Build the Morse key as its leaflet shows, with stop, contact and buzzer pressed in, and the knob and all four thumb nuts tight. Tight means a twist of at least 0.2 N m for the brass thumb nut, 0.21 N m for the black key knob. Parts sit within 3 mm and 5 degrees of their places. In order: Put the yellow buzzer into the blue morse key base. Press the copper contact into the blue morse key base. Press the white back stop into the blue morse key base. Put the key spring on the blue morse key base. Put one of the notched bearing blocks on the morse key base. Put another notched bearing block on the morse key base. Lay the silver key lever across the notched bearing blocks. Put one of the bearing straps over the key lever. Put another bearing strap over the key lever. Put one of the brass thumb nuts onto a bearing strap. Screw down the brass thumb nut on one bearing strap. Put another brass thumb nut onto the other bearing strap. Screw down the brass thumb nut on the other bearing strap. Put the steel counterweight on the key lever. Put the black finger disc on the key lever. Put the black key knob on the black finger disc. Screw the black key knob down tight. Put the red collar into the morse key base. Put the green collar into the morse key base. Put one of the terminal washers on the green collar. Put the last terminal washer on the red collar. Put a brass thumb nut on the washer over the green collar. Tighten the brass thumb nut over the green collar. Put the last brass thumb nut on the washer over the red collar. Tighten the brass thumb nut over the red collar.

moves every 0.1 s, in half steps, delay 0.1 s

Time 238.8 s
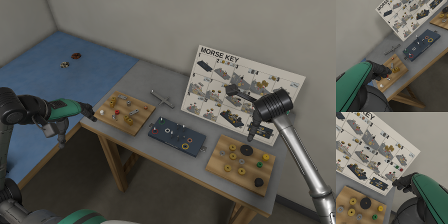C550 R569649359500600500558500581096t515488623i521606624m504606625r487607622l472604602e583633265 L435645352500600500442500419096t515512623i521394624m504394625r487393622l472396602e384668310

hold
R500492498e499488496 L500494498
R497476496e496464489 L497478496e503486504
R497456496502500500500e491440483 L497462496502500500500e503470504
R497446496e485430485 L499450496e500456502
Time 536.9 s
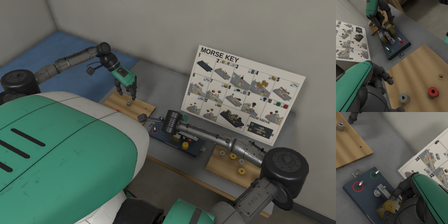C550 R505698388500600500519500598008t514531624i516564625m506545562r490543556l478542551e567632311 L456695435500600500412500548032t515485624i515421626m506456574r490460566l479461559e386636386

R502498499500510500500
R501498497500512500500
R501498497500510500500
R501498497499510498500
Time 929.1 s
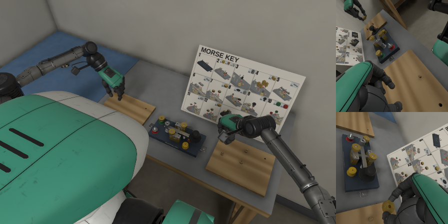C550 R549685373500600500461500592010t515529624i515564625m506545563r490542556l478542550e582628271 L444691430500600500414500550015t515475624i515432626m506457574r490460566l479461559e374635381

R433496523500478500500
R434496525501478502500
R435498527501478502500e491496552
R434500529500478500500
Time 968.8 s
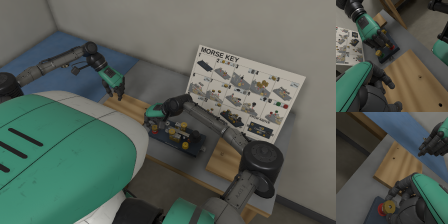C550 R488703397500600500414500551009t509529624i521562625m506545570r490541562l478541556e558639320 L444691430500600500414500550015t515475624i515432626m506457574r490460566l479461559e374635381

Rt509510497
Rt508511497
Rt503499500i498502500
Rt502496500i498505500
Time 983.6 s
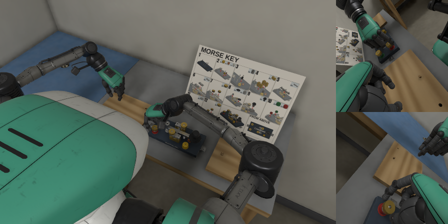C550 R488703397500600500414500551002t500535624i530558625m506545570r490541562l478541556e558639320 L444691430500600500414500550015t515475624i515432626m506457574r490460566l479461559e374635381

Rt509506500i495493498
hold
Rt510505499i495494497
Rt511506498i494494497
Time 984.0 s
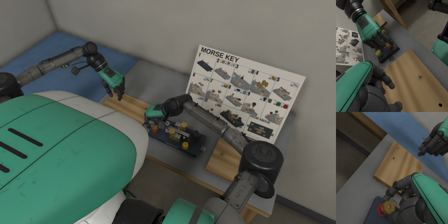C550 R488703397500600500414500551003t502534624i527559625m506545570r490541562l478541556e558639320 L444691430500600500414500550015t515475624i515432626m506457574r490460566l479461559e374635381

Rt512506498i493495497
Rt513506498i494494497
Rt513507498i494493497
Rt513509498i495492498
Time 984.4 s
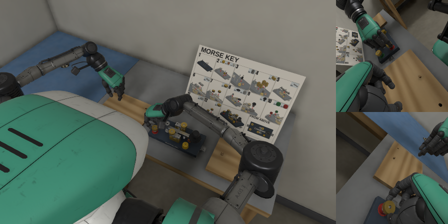C550 R488703397500600500414500550008t507530624i520563625m506545570r490541562l478541556e558639320 L444691430500600500414500550015t515475624i515432626m506457574r490460566l479461559e374635381

Rt512510498
Rt508508498i499492498
R498500496t506502499i500498499
Rt506496500i499504500
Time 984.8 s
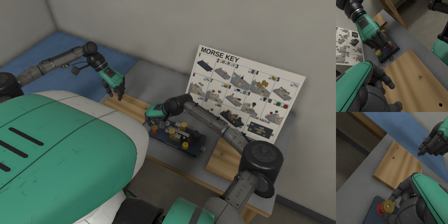C550 R488703398500600500414500551010t511529624i515564625m507545570r490541562l478541556e558639320 L444691430500600500414500550015t515475624i515432626m506457574r490460566l479461559e374635381

Rt506495500i499505500
Rt503497500
Rt500498500
Rt499499500i501501500
Rt499500500i500501500
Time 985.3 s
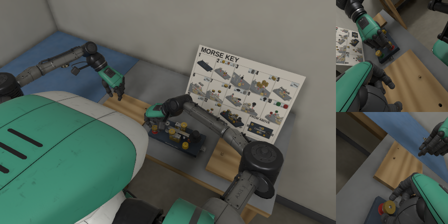C550 R488703397500600500414500551017t516524624i515569625m507545570r490541562l478541556e558639320 L444691430500600500414500550015t515475624i515432626m506457574r490460566l479461559e374635381

Ri499500500m500500501
Ri499500500m500499504r500500502l500500502
Rt499500501
hold
Rt499500500r500499503l501498502
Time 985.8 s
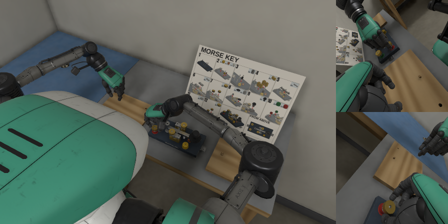C550 R488703397500600500414500551017t515524625i514569625m507543574r490541564l478541558e558639320 L444691430500600500414500550015t515475624i515432626m506457574r490460566l479461559e374635381

R501500497i501500500
hold
R502500499
hold
hold
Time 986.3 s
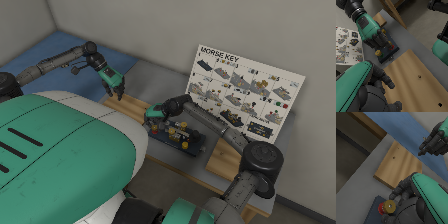C550 R488703397500600500414500551017t515524624i515569626m507544574r491540566l479539559e558639320 L444691430500600500414500550015t515475624i515432626m506457574r490460566l479461559e374635381

hold
Rt500504500i499495500
hold
Rt500504500i500494500
Rt500504500i500499500
Rt500504500
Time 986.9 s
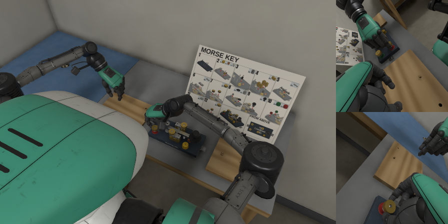C550 R488703397500600500414500551011t515528624i515566626m507544574r491540566l479539559e558639320 L444691430500600500414500550015t515475624i515432626m506457574r490460566l479461559e374635381

Rt501509498i502488497r499500499
Rt502523492i505472490m500500497r500500497l500501498
Rt504536483i508461480r500500497l500500497
Rt504538481i507460478m500500497r500500497l501500497
Rt504539481i507459478m500500497r500500497l501500497
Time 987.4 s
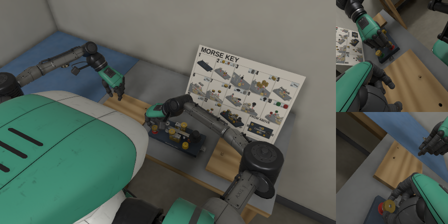C550 R488703397500600500414500551008t515530624i516564625m507544571r490540563l479539557e558639320 L444691430500600500414500550015t515475624i515432626m506457574r490460566l479461559e374635381

Rm500500497r500500497
Rt505538481i508459478m500500497r500500497l500500498
Rm500500497r500500497l500500498
R499500498500504500500
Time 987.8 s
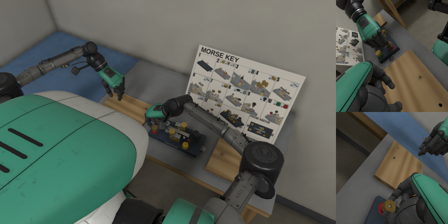C550 R488703397500600500414500551008t515531624i515564626m507544567r490540559l479539554e558639320 L444691430500600500414500550015t515475624i515432626m506457574r490460566l479461559e374635381

R499500498500508500500m500500497r500501498l500501498
R500500500500512500500
R500500500500512500500
R500498500500512500500m500501498r499501499l500501499
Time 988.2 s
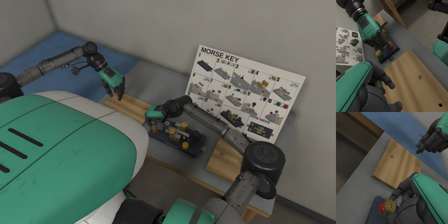C550 R488703397500600500418499557008t514531624i516564626m507544564r491540558l479540552e559638319 L444691430500600500414500550015t515475624i515432626m506457574r490460566l479461559e374635381

R500498500500514500500
R500500500499514498500
R500500500499514498500t507538481r500502499l500501499
R500500500502514499500e500484500
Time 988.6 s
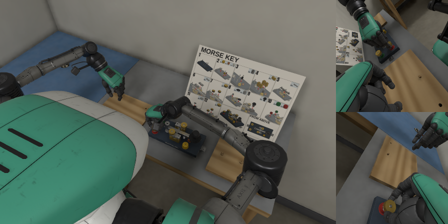C550 R488703397500600500424500565008t513531624i516564626m507545563r490542557l478541551e559636319 L444691430500600500414500550015t515475624i515432626m506457574r490460566l479461559e374635381

R501500502502514499500
R501500502500512500500
R500498500500512500500t510538481
R501498502500514500500
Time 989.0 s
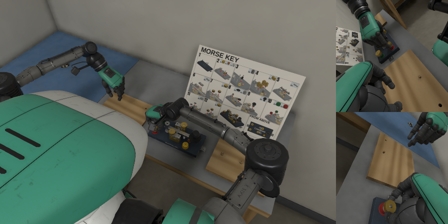C550 R488703397500600500431500572008t511531624i516564626m507545563r490543556l478542550e560634319 L444691430500600500414500550015t515475624i515432626m506457574r490460566l479461559e375634381

R501498502500514500500
R500498500500510500500
Rt512538481
hold
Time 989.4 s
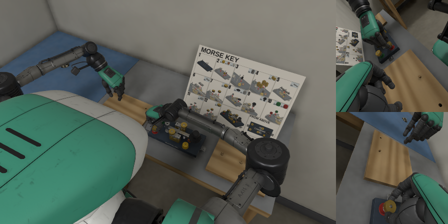C550 R488703397500600500436500577008t511531624i516564626m507545563r490543556l478542550e560633319 L444691430500600500414500550015t515475624i515432626m506457574r490460566l479461559e375634381

hold
R501498502500506500500
R501498502500510500500
R500498500499510498500t512539480i507460478
